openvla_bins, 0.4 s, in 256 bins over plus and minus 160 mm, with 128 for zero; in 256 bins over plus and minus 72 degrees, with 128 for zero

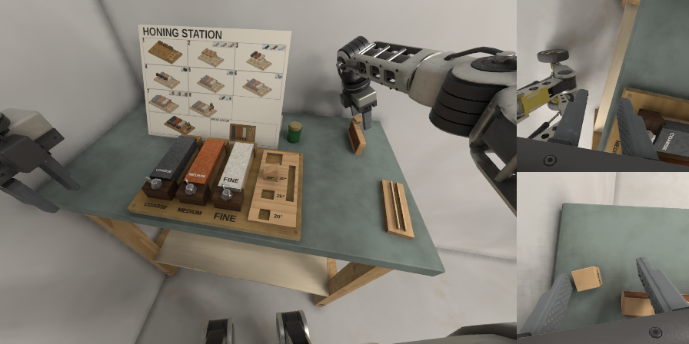R 329 -173 608, 47 54 70, 13 74 -66, 70. L -321 36 304, 0 66 75, 18 -74 65, 32. Base. Head -5 48. Camera 383, 0 -67 -75

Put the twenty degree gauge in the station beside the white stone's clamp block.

128 134 134 128 128 128 161 128 128 128 128 128 128 74 128 128 128 128 128
